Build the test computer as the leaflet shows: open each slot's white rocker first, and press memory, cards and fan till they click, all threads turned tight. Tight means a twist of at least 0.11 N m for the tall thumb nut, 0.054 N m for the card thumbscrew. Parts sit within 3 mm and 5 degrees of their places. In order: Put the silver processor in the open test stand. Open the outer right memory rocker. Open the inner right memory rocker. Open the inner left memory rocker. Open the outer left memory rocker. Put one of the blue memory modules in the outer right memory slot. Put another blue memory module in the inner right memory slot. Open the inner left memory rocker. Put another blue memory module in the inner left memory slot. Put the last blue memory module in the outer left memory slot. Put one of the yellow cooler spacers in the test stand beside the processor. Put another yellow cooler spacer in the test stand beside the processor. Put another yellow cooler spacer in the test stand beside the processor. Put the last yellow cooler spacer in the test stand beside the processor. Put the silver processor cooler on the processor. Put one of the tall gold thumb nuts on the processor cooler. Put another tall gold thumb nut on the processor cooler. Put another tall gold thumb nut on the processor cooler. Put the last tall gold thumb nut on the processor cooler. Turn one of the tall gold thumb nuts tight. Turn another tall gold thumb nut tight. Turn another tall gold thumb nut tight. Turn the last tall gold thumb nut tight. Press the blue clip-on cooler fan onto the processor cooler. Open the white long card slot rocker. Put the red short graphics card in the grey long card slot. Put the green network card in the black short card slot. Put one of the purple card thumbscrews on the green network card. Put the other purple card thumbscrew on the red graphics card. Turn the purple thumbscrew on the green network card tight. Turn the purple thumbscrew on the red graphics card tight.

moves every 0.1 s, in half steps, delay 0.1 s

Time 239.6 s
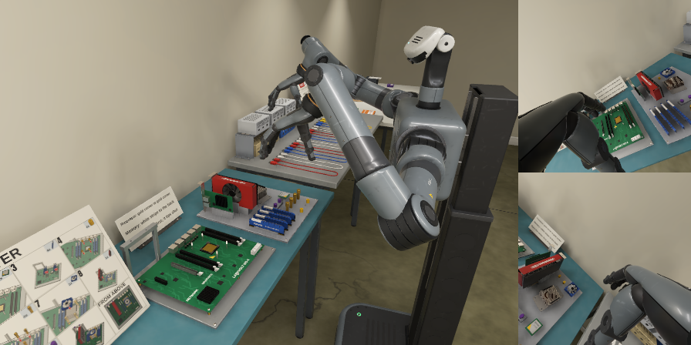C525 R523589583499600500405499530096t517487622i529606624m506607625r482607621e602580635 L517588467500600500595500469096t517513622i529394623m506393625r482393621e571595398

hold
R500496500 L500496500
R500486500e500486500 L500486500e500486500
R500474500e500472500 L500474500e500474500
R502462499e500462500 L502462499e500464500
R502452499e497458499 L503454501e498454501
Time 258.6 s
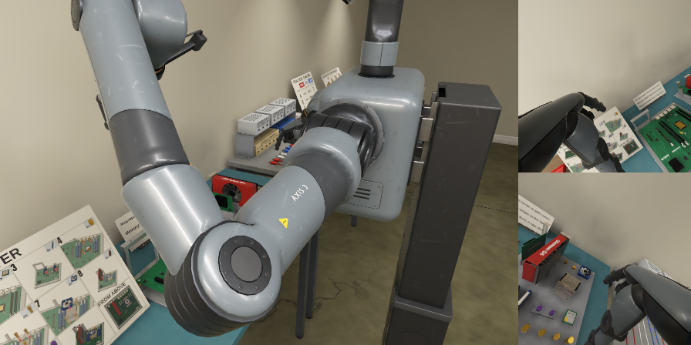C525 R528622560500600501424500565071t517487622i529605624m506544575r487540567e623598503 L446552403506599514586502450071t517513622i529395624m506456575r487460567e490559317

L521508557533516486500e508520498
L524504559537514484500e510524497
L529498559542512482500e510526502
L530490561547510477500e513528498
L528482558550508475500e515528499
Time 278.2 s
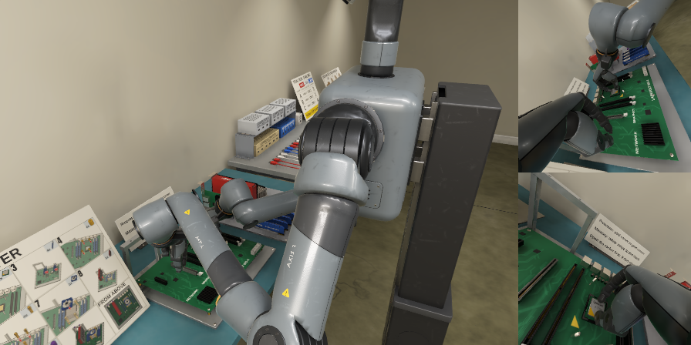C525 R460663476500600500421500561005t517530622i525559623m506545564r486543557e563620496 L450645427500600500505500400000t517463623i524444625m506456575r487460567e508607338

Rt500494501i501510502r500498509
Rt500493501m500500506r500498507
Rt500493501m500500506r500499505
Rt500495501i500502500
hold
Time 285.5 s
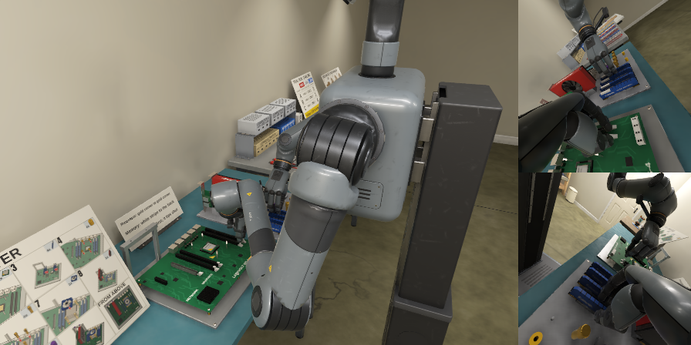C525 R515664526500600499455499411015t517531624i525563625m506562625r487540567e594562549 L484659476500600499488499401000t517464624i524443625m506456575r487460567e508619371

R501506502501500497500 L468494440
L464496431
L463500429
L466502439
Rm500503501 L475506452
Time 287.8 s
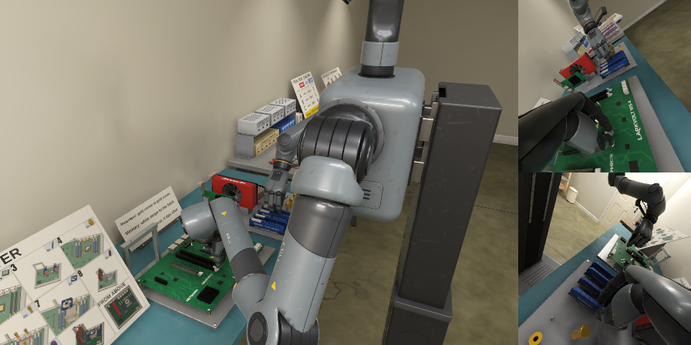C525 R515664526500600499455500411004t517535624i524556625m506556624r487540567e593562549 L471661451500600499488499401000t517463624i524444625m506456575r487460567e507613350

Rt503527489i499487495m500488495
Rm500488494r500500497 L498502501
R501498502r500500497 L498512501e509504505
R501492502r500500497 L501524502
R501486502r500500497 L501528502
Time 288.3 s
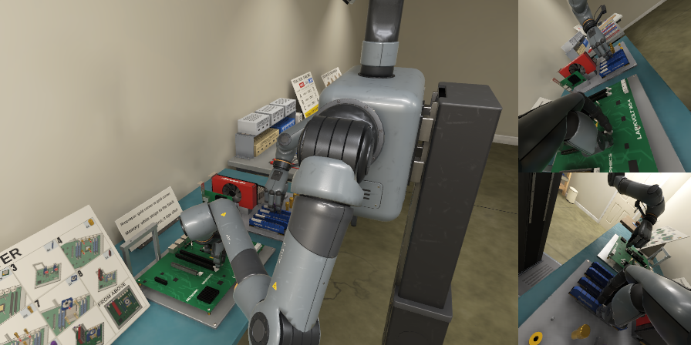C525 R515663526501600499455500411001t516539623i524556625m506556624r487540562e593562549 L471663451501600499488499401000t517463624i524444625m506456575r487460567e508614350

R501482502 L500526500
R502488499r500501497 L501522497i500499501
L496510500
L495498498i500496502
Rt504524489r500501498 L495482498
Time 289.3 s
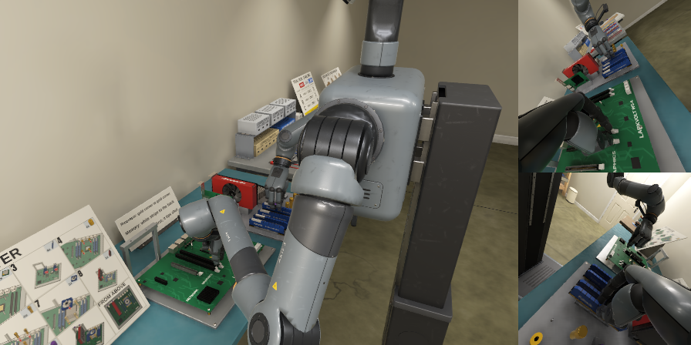C525 R515661526501600500455500411000t517539623i524556625m506556624r487542557e594560549 L470658450501600499490499401000t516463624i524442626m506456575r487460567e507613349

L466474463500492500500
L458470451500490500500
L451468441500490500500e499484470
L450468438500488500500e499484471
L451472441500488500500e498482472
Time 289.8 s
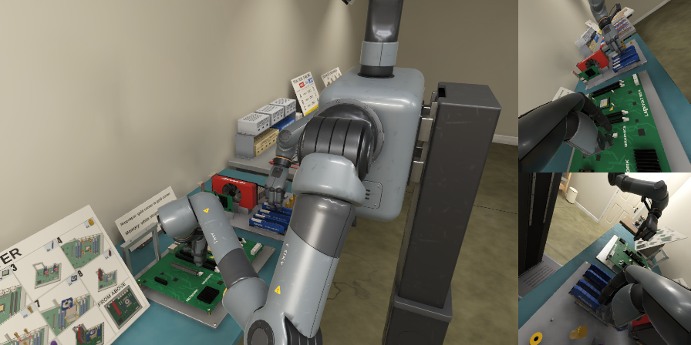C525 R515661526501600500455500411000t517539623i524556625m506556624r487542557e594560549 L459650437501600500498500400000t516464624i524443625m506456575r487460567e507609342

L458476451500492500500e497482479
L469482464499494498500
L483490479
L495496494498498501500
Rt504524490i499486494r500501500 L500500500
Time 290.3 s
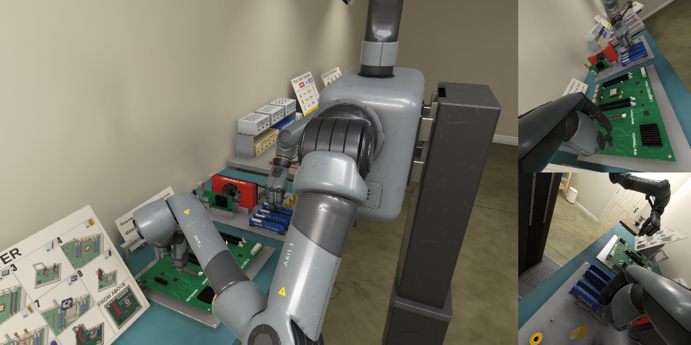C525 R515661526501600500455500411000t517539623i524556625m506556624r487542557e594560549 L450645427501600499505499400000t516464624i524443625m506456575r487460567e507605337

hold
hold
R498472501
R498442501
R499424498
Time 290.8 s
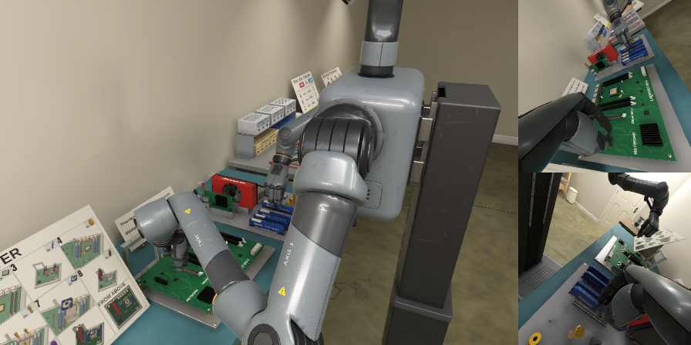C525 R515657526501600500455500411001t517538623i524556625m506555624r486543556e594558550 L450645427501600499505499400000t516464624i524443625m506456575r487460567e506605337

R501418497498498501500
R499428498
R496442497
R493454495
R488462490
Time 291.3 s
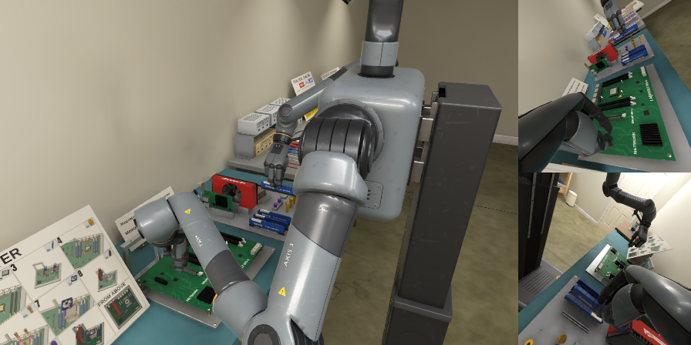C525 R515638526500600499456500410001t517538623i524556625m506555624r486543556e595541549 L450645427501600499505499400000t516464624i524443625m506456575r487460567e506605337

R482468486498500501500
R479474484
R472482480
R466488476
R463496474
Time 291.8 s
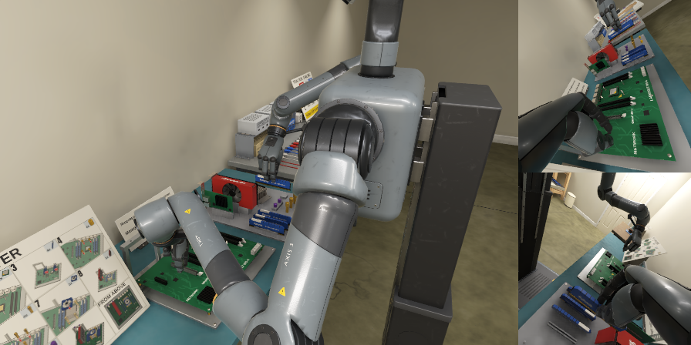C525 R509631521500600499456499410001t517538623i524556625m506555624r486543556e594539549 L450645427501600499505499400000t516464624i524443625m506456575r487460567e506605337

R461502470498500501500
R457510466
R449518460
R440526454
R431532449
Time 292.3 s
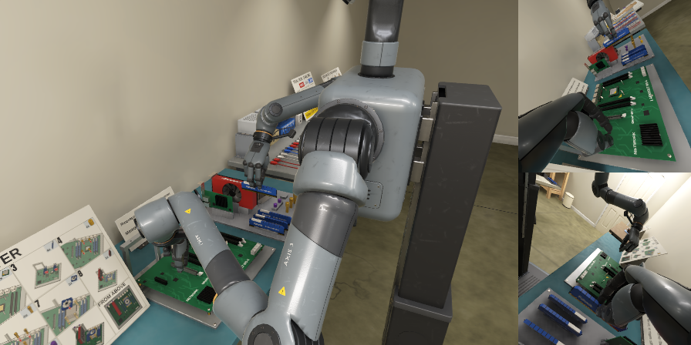C525 R496633512500600498456498410001t517538623i524556625m506555624r486543556e588555552 L451645427501600499505499400000t516464624i524443625m506456575r487460567e506605337

R426536445499500503500
R425540443
R432540447e427558482
R439538452
R451534464499500503500
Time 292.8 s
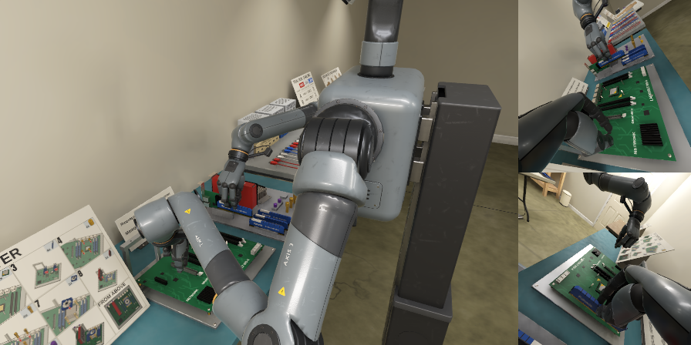C525 R477644497500600498456498410001t517538623i524556625m506555624r486543556e569576549 L450645427501600499505499400000t516464624i524443625m506456575r487460567e506605337

R465530475
R479528484
R488530488
R493530495
R497528499
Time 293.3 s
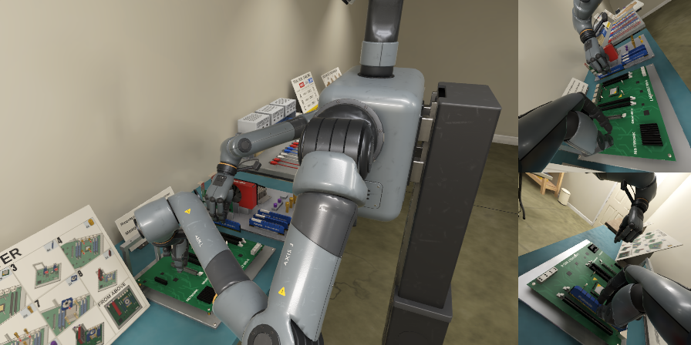C525 R469652491499600497456497410001t517538623i524556625m506555624r486543556e560584544 L450645427501600499505499400000t516464624i524443625m506456575r487460567e506605337

R501516502
hold
hold
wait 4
R500506500500498500500
R500512500498496501500
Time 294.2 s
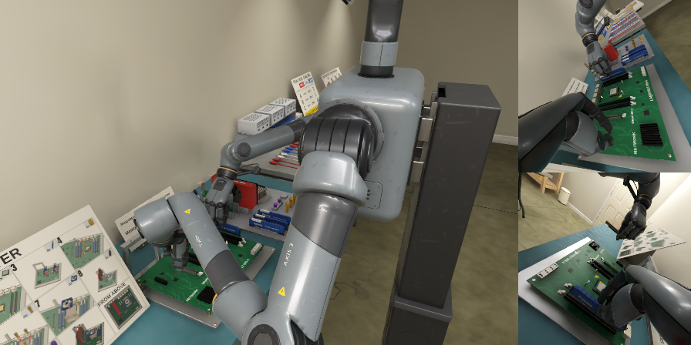C525 R469655491499600497456497410001t517538623i524556625m506555624r486543556e560586543 L450645427501600499505499400000t516464624i524443625m506456575r487460567e506606337

R502514499
R502512499
R500508500
hold
hold
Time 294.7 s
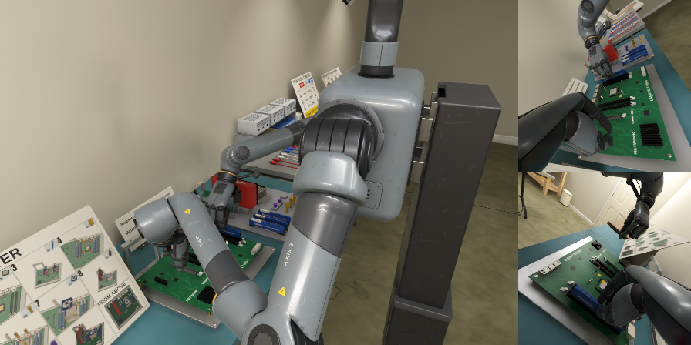C525 R469658491498600496458496409001t517538623i524556625m506555624r486543556e559587542 L450645427501600499505499400000t516464624i524443625m506456575r487460567e506606337

hold
R500506500
R500516500
R502520499
R503526501t505524490i499486494m500489495
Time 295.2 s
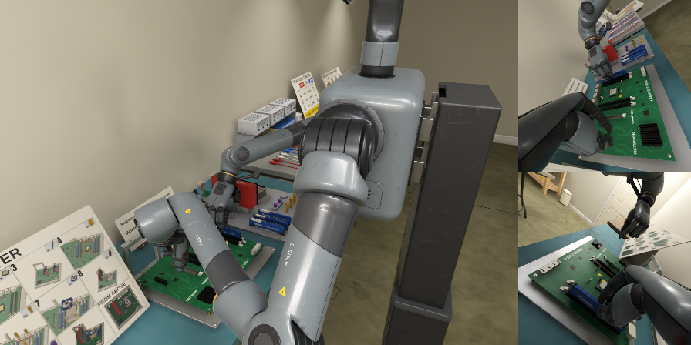C525 R469659491498600497458496409000t517538623i524555624m506555624r486543556e559588542 L451645427501600499505499400000t516464624i524443625m506456575r487460567e506605337

R503526501
Rt503525489i499488495m500489495
hold
R502520499
R502504499
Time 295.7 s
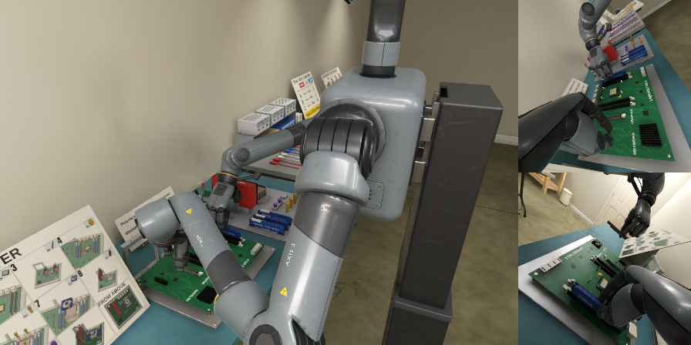C525 R469660491497600497458496409000t517538623i524555624m506555624r486543556e559588542 L451645427501600499505499400000t516464624i524443625m506456575r487460567e506605337

R500490500
R500488500
hold
hold
hold
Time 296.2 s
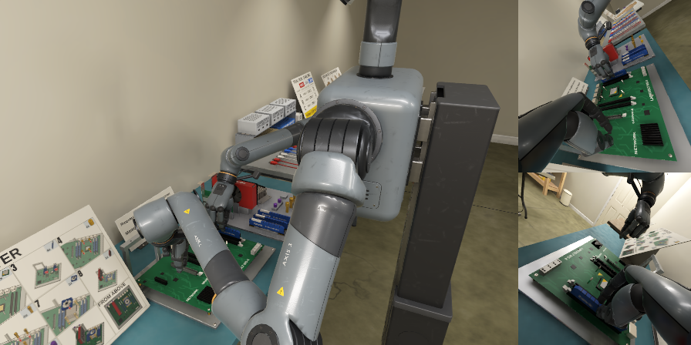C525 R469659491499600496458496409001t517538623i524556624m506555624r486543556e559588542 L450645427501600499505499400000t516464624i524443625m506456575r487460567e506606337

hold
Rt503519492i499490496m500491495
Rt501507498i500497499m500497499
Rt500499500i500501500m500501500
Rt500499500i500501500m500501500
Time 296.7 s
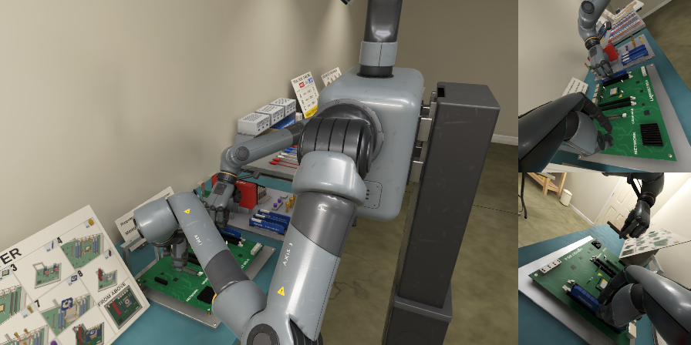C525 R469659491498600496458496409002t517537624i524556625m506556625r486543556e559588542 L450645427501600499505499400000t516464624i524443625m506456575r487460567e506605337

Rt500499500i500502500m500502500
Rt500498500i500503500m500503500
hold
hold
R502498499t500499500m500501500r500499503
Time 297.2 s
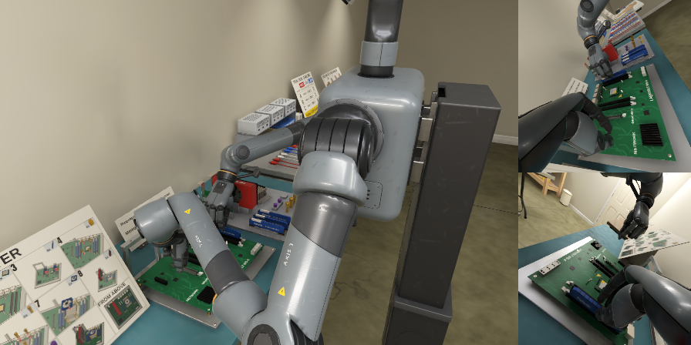C525 R469658491498600497458496409007t517535624i525559624m506559624r486543556e559587542 L450645427501600499505499400000t516464624i524443625m506456575r487460567e506605337

R502482499r500499505
R504466503r500499505
R511466508r500499505
R523476515r500499505
R538486524501500497500r500499504
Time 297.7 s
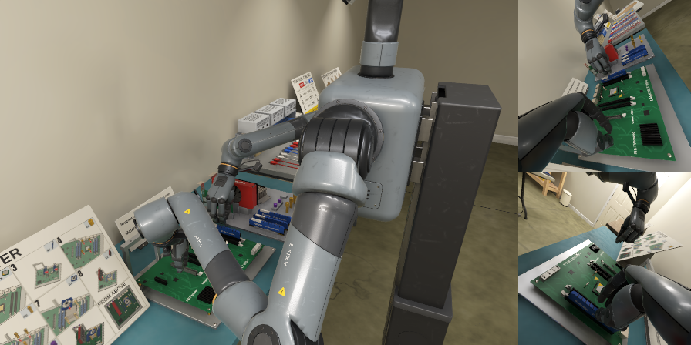C525 R471652492498600497458496409008t517534624i525559624m506559624r487541563e561585544 L450645427501600499505499400000t516464624i524443625m506456575r487460567e506605337

R552492533
R568498543502502499500
R578500551502502499500r500500501
R587504555
R587506555501502497500
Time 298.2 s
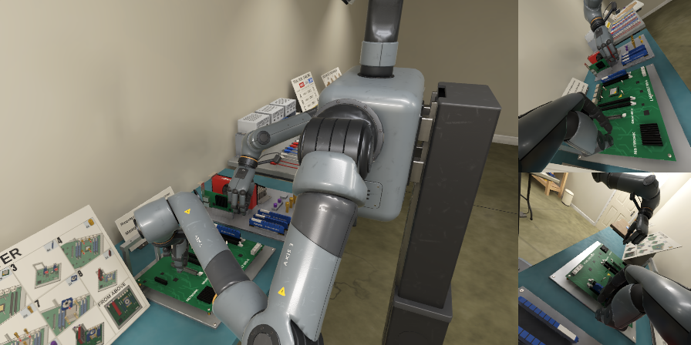C525 R488650504499600498457498410008t517534624i525559624m506559624r487540566e576576549 L450645427501600499505499400000t516464624i524443625m506456575r487460567e506606337

R582510554e557436508
R575510548502502499500
R559512538
R544514527501500497500
R530520521
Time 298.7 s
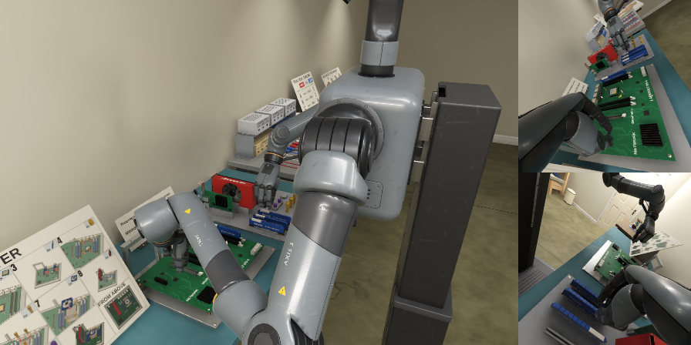C525 R508653516500600499455499411008t517534624i525559624m506559624r487541567e591560550 L450645427501600499505499400000t516464624i524443625m506456575r487460567e506605337

R520524513
R510516506502500499500
R504506503
hold
hold
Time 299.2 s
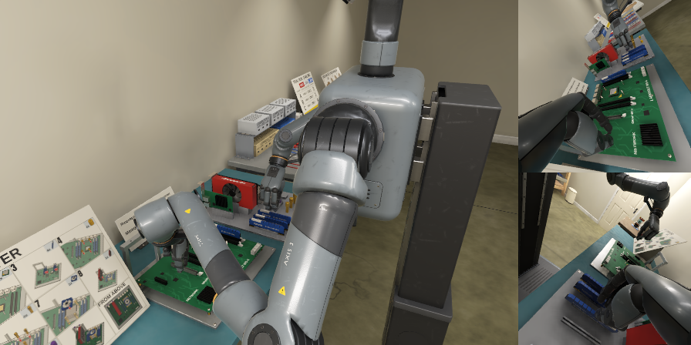C525 R512657519500600500455500411008t517534624i525559624m506559624r487541567e593560550 L450645427501600499505499400000t516464624i524443625m506456575r487460567e507605337

hold
R501516502t500497500i500503500m500503500
R502532504
R501534502t500497500i500503500m500503500
R499528503
R501516502
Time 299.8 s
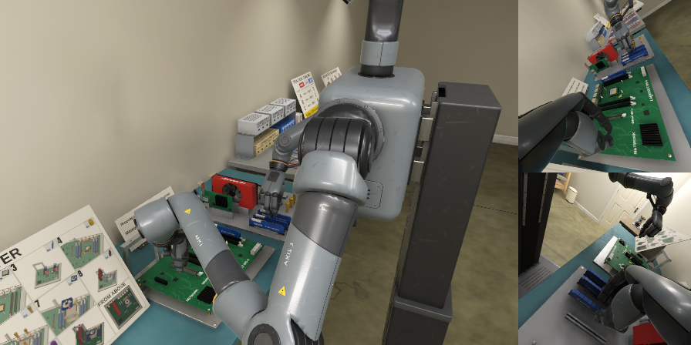C525 R512662519501600500455500411014t517532624i525562624m506562624r487541567e592564549 L450645427501600499505499400000t516464624i524443625m506456575r487460567e507605337

hold
hold
Rt500506500i500496500m500496500
hold
Rt500506500i500495500m500496500
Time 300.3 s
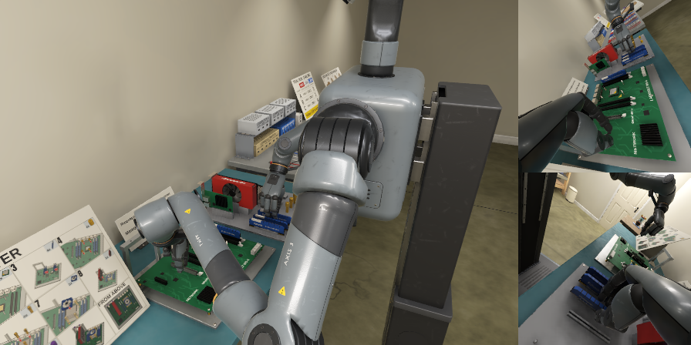C525 R512664519501600500455500411011t516533624i525561625m506560624r487541567e592565549 L450645427501600499505499400000t516464624i524443625m506456575r487460567e507605337

Rt500505500i500495500m500496500
Rt500505500i500495500m500496500
Rt500501500i500499500m500500499
Rt502511496i500496498m500497498r500500499
Rt503520491i499491496m500492496r500500497
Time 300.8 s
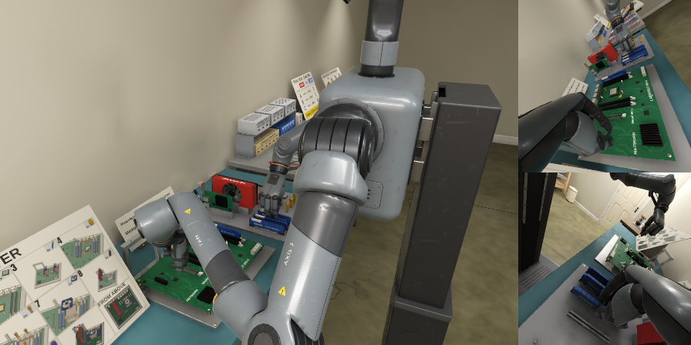C525 R512664519501600500455500411004t516537624i524557625m506557624r487541567e592565549 L450645427501600499505499400000t516464624i524443625m506456575r487460567e507605337

Rt504526488i499487494m500489494
R500500500t503524489m500488494r500500497
R500496500t503523490i499486495r500500497
R500490500r500500497
R500484500r500500497
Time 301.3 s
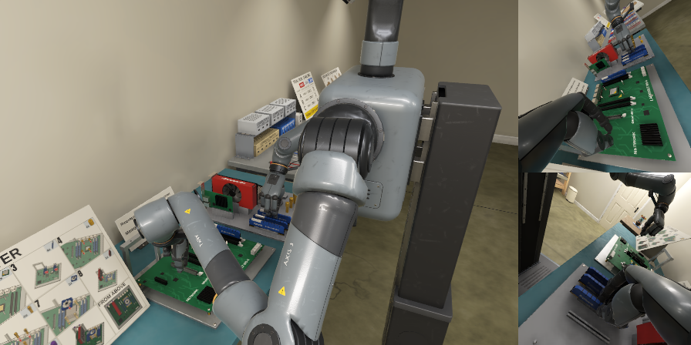C525 R512664519500600500455500411001t516540623i524557625m506557624r487541562e592565549 L450645427501600499505499400000t516464624i524443625m506456575r487460567e507605337

R500482500
R500486500i499487494m500489495r500501497
hold
R500498500
Rr500501498
